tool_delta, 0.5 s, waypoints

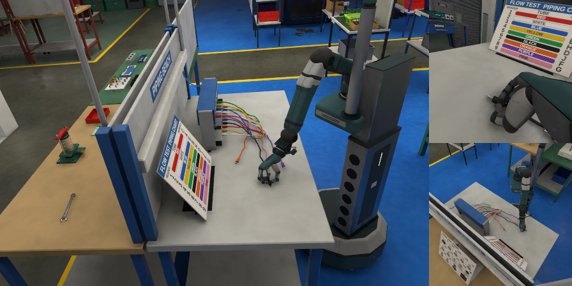R 165 967 1080, 4 88 -48, -100 0 -8, 3, tips 18 33 107, 18 60 108, 6 44 74. Base. Camera 964, -5 55 83, 100 9 0

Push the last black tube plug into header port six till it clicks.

R499500502500500500497t500503498i500496498m500500494 B500500500
